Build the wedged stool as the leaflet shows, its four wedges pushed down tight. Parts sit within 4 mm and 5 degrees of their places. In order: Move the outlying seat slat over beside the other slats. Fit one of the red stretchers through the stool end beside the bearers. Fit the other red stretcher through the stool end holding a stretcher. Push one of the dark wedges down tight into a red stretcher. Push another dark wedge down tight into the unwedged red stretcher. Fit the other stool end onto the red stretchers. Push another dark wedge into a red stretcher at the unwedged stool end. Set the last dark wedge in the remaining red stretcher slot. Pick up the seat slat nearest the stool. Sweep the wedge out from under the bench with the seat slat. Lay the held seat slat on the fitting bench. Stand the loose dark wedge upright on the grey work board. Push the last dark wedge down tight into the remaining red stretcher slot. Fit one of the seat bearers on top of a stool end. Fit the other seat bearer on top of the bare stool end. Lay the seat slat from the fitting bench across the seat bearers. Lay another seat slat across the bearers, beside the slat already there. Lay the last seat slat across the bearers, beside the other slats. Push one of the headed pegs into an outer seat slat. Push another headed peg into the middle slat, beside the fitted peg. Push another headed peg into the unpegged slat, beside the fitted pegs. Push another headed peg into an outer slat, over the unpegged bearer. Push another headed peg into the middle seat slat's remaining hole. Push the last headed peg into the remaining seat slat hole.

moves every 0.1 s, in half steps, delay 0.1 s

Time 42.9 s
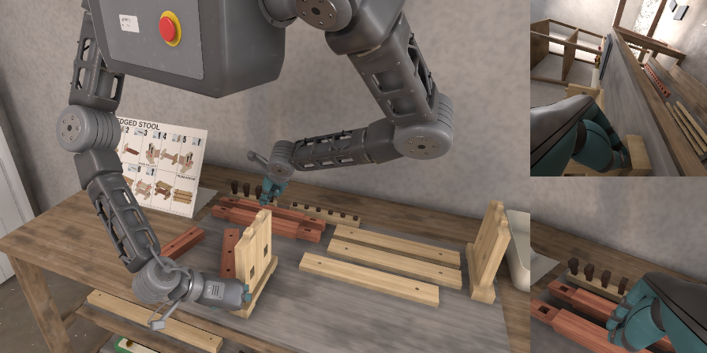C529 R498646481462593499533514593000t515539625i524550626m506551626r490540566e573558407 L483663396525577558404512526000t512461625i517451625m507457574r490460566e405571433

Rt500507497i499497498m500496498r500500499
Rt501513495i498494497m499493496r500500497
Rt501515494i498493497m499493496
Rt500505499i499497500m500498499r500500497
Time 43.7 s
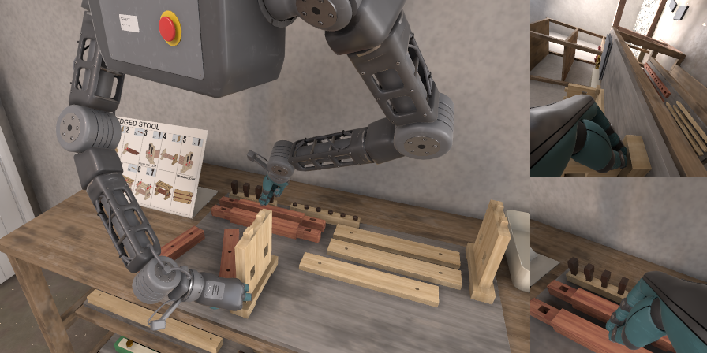C529 R498646481462593499533514593000t515540625i523548625m506550625r490541561e573558407 L483663397525577558404511526000t512461625i517451625m507457574r490460566e405571433

Rt501503499i500501500r500500501
Rt501504499
Rm500499499r500499502 Lt504488497i501508497m500500499r500500499
Rt500503499 Lt504486496i502511496m500500497r500500497
Rr500500501 Lt503490497i501507497
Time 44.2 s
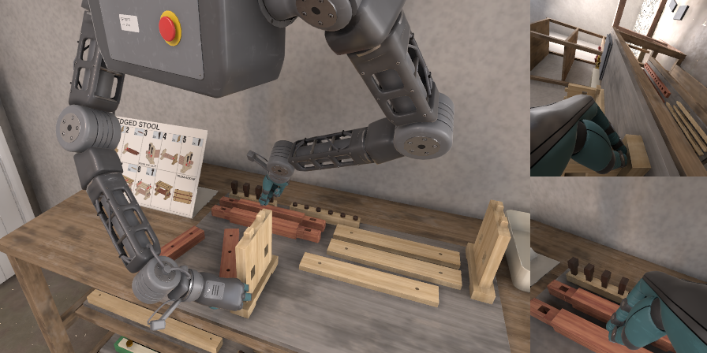C529 R498646481462593499533514593000t515540625i523548625m506550625r490541562e573558407 L483663397525577558404512526000t512460625i517451625m507456574r490460566e405571433

Rr500500501 Lt503498500i499499501m500500497r500500497
Lm499500500r500500501
Lm500500501
Lt503495498i500502499m500500502
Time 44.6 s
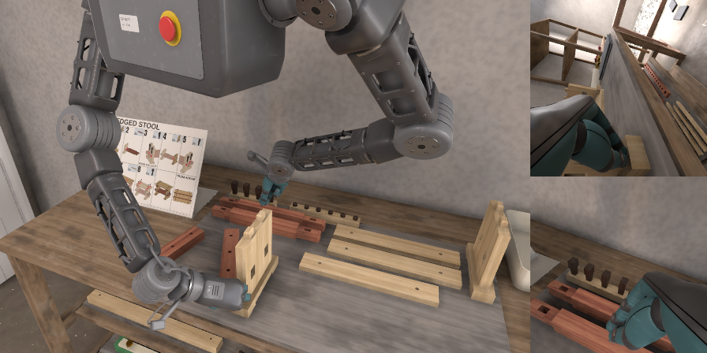C529 R498646481462593499533514593000t514540625i523548625m506550625r490540563e573558407 L483663396525577558404512526000t512460625i517450625m506456571r490460563e405571433

Lt504491497i501507498m500500501
Lt503495498i500503499m500500499r500500499
Rr500500499 Lt503497499i500499500m500500499
Lt504488496i502509496m500500498
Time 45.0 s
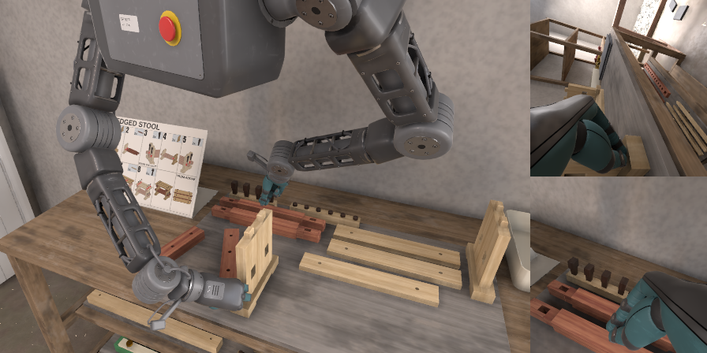C529 R498646481462593499533514593000t514540625i523548625m506550625r490540563e573558407 L483663396525577558404512526000t512460624i517449625m506456572r490460564e405571433

Lt504484495i502514495m500500497r500500497
Lt504485495m500500497
Lm500500497r500500497
Lt504487496i502513495m500500497r500500497
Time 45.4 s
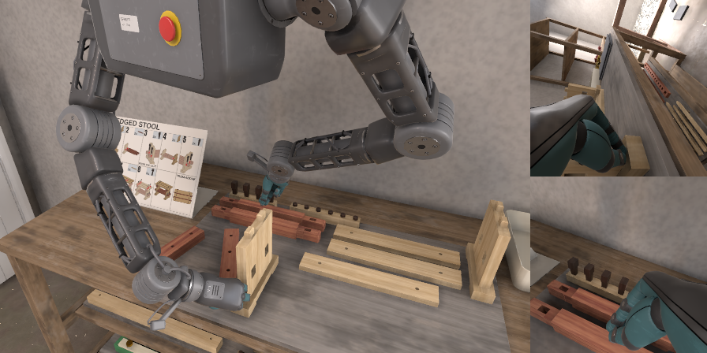C529 R498646481462593499533514593000t514540625i523548625m506550625r490540562e573558407 L483663397525577558404512526000t512458624i517450625m506456568r490460560e405571433

Lt504490497i502509497m500500497
Lt504495499i501504499m500500497r500499497
Ri501502500 Lt504498499i501501500m500499500r500499500
Lt503498499m500500503r500500503
Lm500500505r500500505
Lt502495498i500504498r500500503
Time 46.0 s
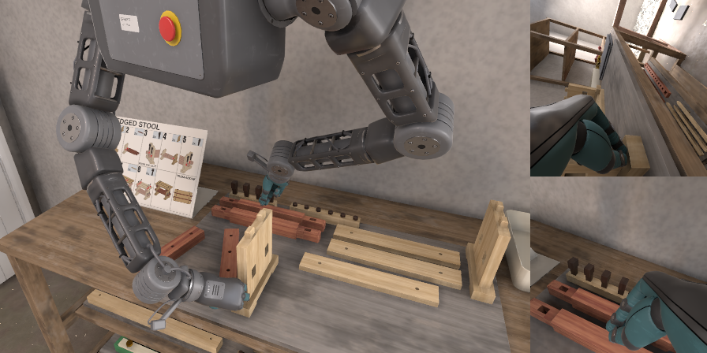C529 R498646481462593499533514593000t514540625i524548625m506550625r490540562e573558407 L483663397525577558404512526000t513460624i517449626m506456569r490459562e405571433

Rr500500501 Lm500500501
Li501503499m500500499r500500499
Lt503496499i501500500m500500501r500500501
Lt503493498i501503499
R500502500t500502499i501504501m500500499 Lt503491498i500504499m500500501r500500501
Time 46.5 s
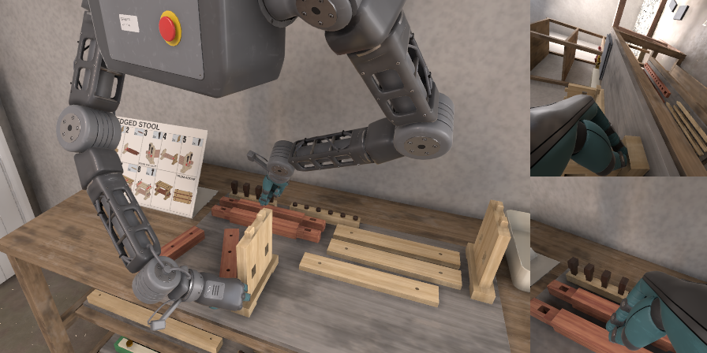C529 R498646481462593499533514593000t514540625i524548625m506550625r490540563e573558407 L483663397525577558404512526000t513461624i518451625m506456570r490459562e405571433

R500512500t500495500i503512503m500507501r500500501
R497518501498500499500t500484500i502521502m501518501r500500502 Lr500500499
R497514501t500478500i501524501m500524501r500500503 Lt504487496i502511496m500500498r500500498
Ri499520500m500519500 Lt504485495i502513495m500500497r500500497
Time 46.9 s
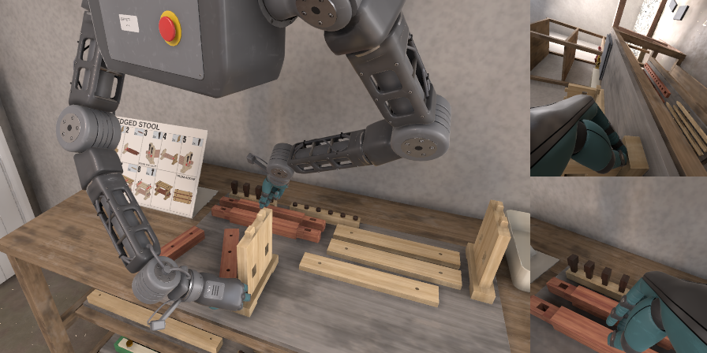C529 R497649481463593499533515593022t514527625i525565627m507565626r490540565e571559407 L483663397525577558404512526000t512459624i517449625m506456570r490459562e405571433

Ri499512498 Lt503491497i501508497m500500497
Lt503498499i500501499m500500497r500499498
Ri499501499 Lt503497499m500500501r500500501
Lt503496499i501503499m500500501r500500501
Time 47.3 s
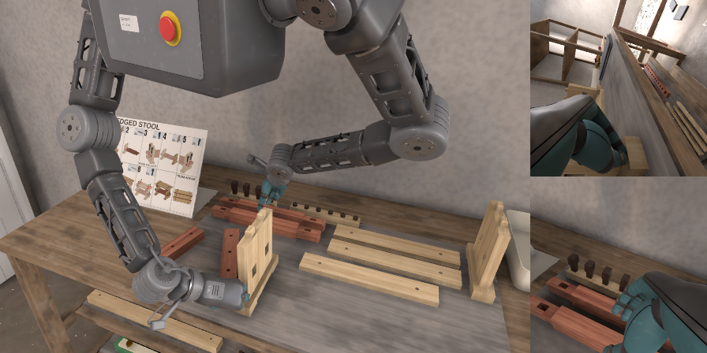C529 R497649481463593499534515593043t514518624i524576626m507575626r490540566e571559407 L483663397525577558404512526000t512459624i517448625m506456567r490458559e405571433

hold
R501508498 Li501504499
R503526499
R500540500
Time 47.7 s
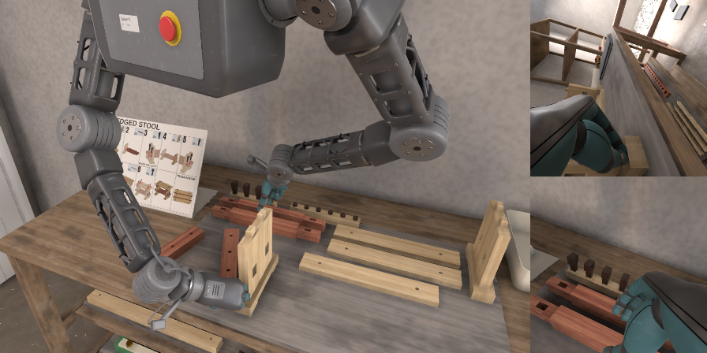C529 R498651481463593499534515593043t514517624i524576626m507576626r490540566e570560407 L483663397525577558404512526000t513458624i517448626m506456568r490459560e405571433

R500542500
R500536500e482512502
R501532498e484510503
R500530500t501506500i500494500m500495500e484510503 Lt502497499
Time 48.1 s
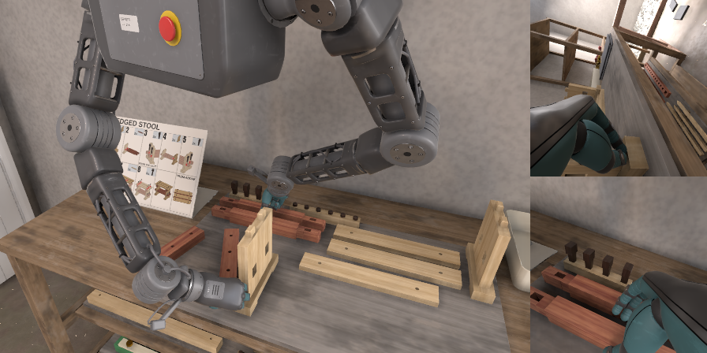C529 R498659481463593499534515593043t514517624i524576626m507575625r490540566e566563407 L483663397525577558404512526000t513458624i517448626m506456568r490459560e405571433

R498530499m500495500e485510501
R498532493i500493500m500497501e485510501 Lt502497498i501503499
R497532486t500504500i500493500m499499502e489508500
R495530483t500504500i500493500m499500503e490506503
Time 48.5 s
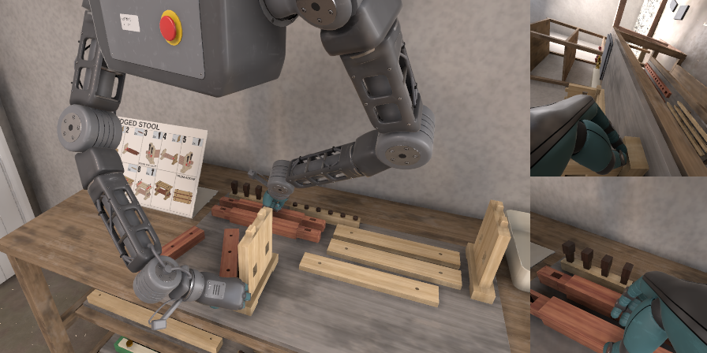C529 R498660483464593502534511593028t515522624i524568626m507563622r490540566e565564407 L484663397525577558404512526000t513459623i518448626m506456568r490459560e405571433

Rt500504500i500493500m499501503e492506504
Rt499500500i500493499m500507503
Ri500493499
Ri500494499
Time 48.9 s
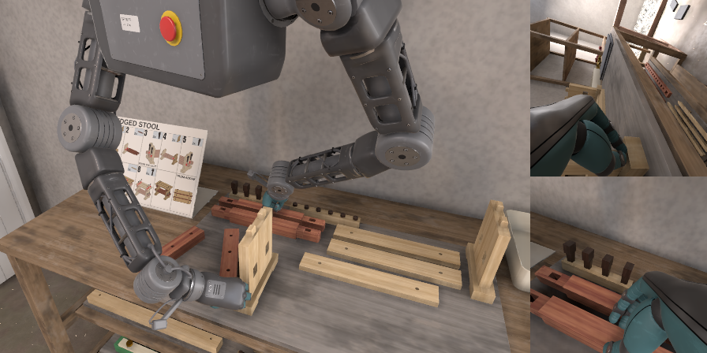C529 R498660482464593501534512593023t515521625i524560625m507559621r490540566e565564407 L484663397525577558404512526000t513459623i518448626m506456568r490459560e405571433

Rt500505500i500499500m500506504
Rt500512498i499498499m499504503r500500498 Lt502497499
Rt501519496i499495498m499503502r500500497
R501520492t501521495i499494498m500502502
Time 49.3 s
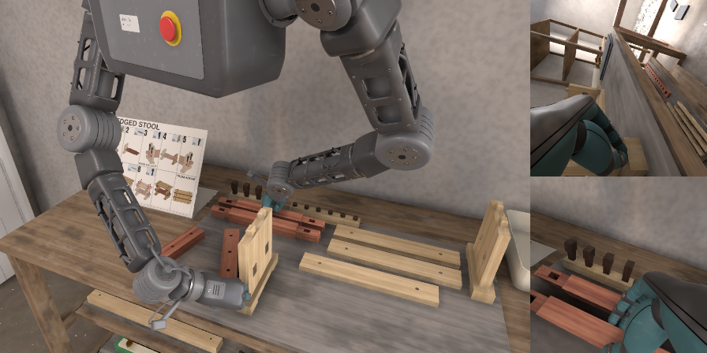C529 R498660482463593501534513593019t516522625i523557625m506556621r490540565e565564407 L484663397525577558404512526000t513459623i518448626m506456568r490459560e405571433

R501508492m500503502r500500497
R502496494r500500497
R501482496
R501462498499500502500t501516496i499492497m499497500r500500497e522482504
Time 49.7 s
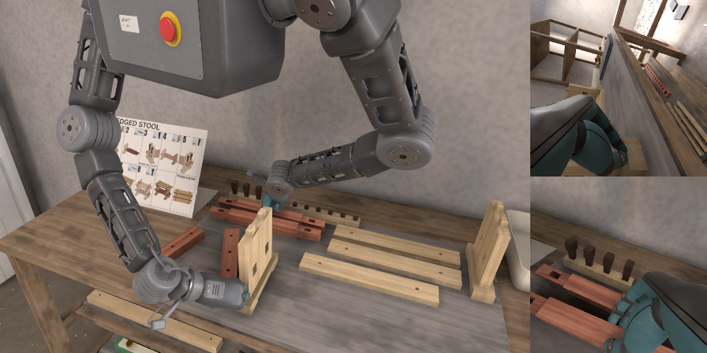C529 R498659481463593499534514593017t514527624i524558625m506561624r490540561e566563407 L483663396525577558404511526000t513459623i518448626m506456568r490459560e405571433

R499444502t504513497m499494498e528476504
R501440503t504511498i499493498r500501497e527476501
R502450501t504513497i498493498m500494498r500501497e522482499
R500466500t503516496m500494498e515488501
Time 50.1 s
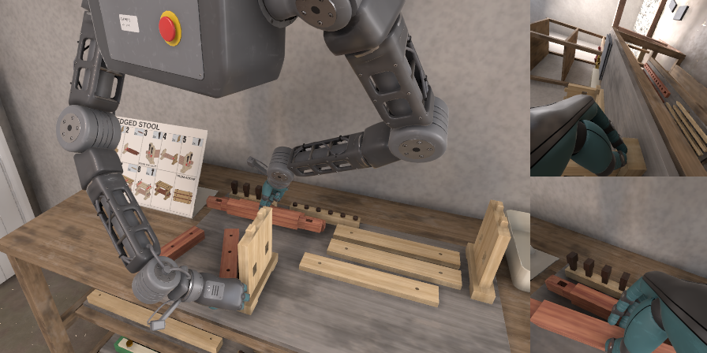C529 R498648481463593499534514593017t515527624i524557625m506560624r490541558e572559407 L483663396525577558404511526000t513459623i518448626m506456568r490459560e405571433

R500484500i498493497r500501498
Rt503516496
Rr500502499
hold
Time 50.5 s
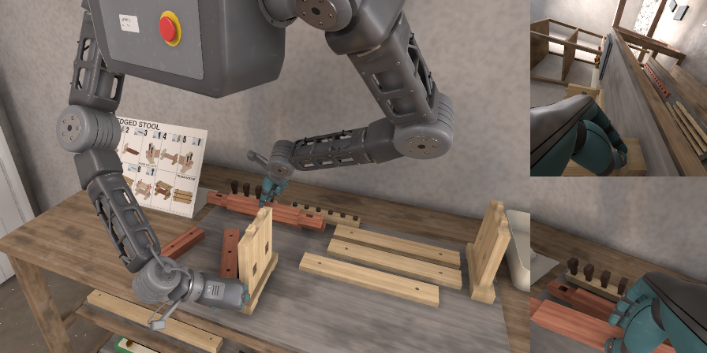C529 R498646481463593499534514593016t515527624i523557625m506560624r490543556e573558407 L483663396525577558404511526000t513459623i518448626m506456568r490459560e405571433

hold
hold
R498500499
hold
Lt501498499
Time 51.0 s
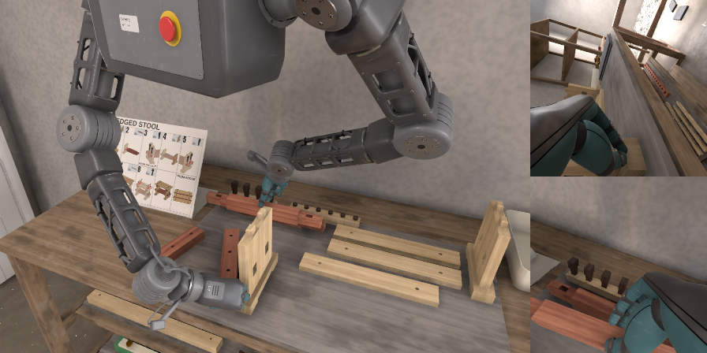C529 R498646481463593499533514593016t515527624i523557625m506560624r490544555e573558407 L483663396525577558404511526000t513459623i518449626m506456568r490459560e405571433

hold
hold
R522498499
R548498496497502501500t504516496i499493498m500494497
R577498492 Lt501497499
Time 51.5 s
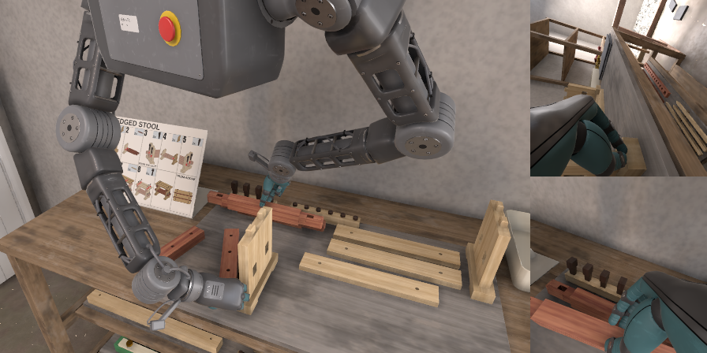C529 R502646480462593499534515593016t515527624i524557625m506560624r490544555e575557405 L483663397525577558404511526000t513460623i518449625m506456568r490459560e405571433

R593498490e548460475
R604496489497502501500e549454476
R609496487e548452473
R608496480496502500500
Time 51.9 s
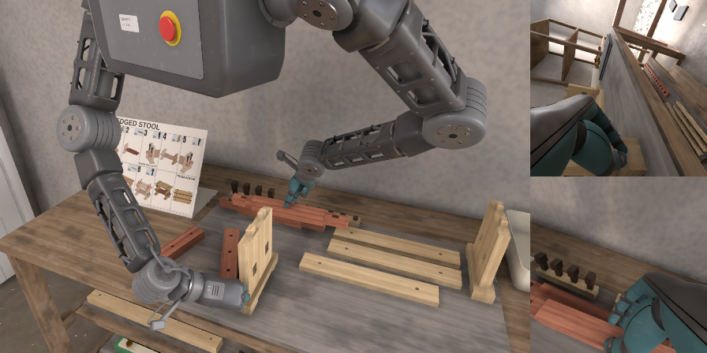C529 R523646478462592498535517592016t516527625i524558625m506559623r490544555e585548400 L483663396525577558404512526000t513459623i518449625m506456568r490459560e405571433

R605498470
R599496458496502500500
R594498443496502500500e533454450
R583498430496502500500e528454446
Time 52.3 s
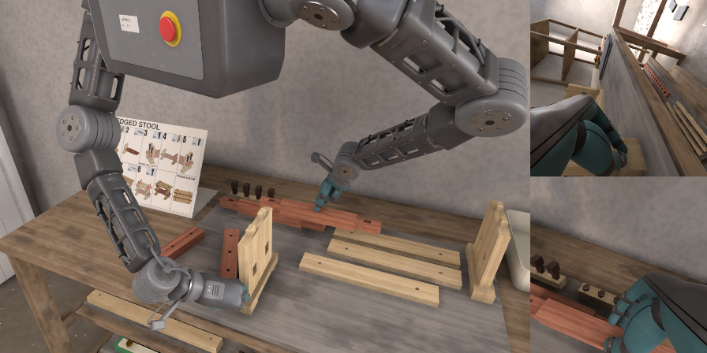C529 R544645469461592496536519591016t516527625i524558625m506559623r490544555e593539390 L483663396525577558404512526000t513459623i518449625m506456568r490459560e405571433

R572498420495502502500e524456441
R559500409495502502500e518460434
R552500404495502502500
R542498398493502502500
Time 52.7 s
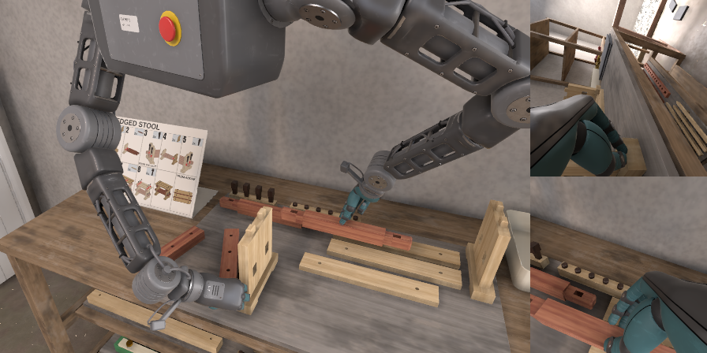C529 R557645451460591493537523590016t516527625i524558625m506559623r490544555e596530377 L483663396525577558404512526000t513459623i518449625m506456568r490459560e405571433

R534498395493502502500
R520500394496502500500
R505500393496502500500
R486500393496502500500
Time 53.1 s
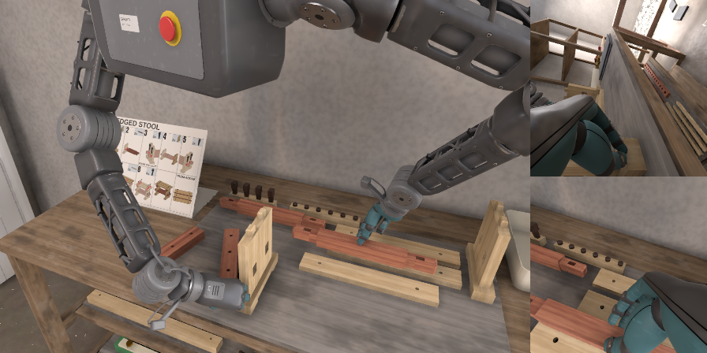C529 R562645429459591490538526588016t516527625i524558625m506559623r490544555e595524360 L483663396525577558404511526000t513459623i518449625m506456568r490459560e405571433

R472500396496502500500
R459500397
R451500403497500501500
R445500405495500502500m499493497
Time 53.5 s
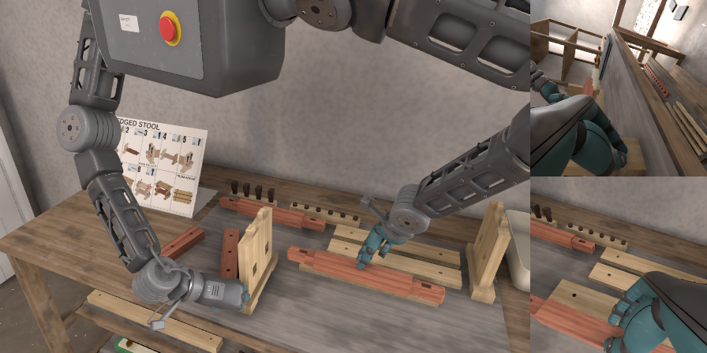C529 R552645405459590489539529587016t516527625i524558625m506559623r490544555e589521345 L483663396525577558404511526000t513459623i518449625m506456568r490459560e405571433

R443500411
R445500424497502501500
R444500443t500516495m500497499e490498486
R451502478
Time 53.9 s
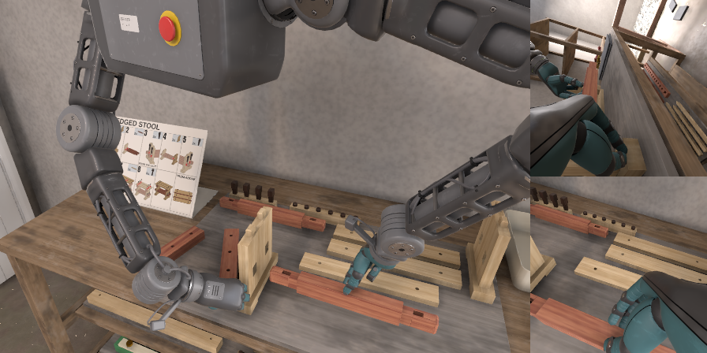C529 R542645392458590487540531586016t516527625i524558625m506559623r490544555e586519339 L483663396525578558404511526000t513459623i518449625m506456568r490459560e405571433

R458504504
R474504507
R490500503t503515496m500494498
hold
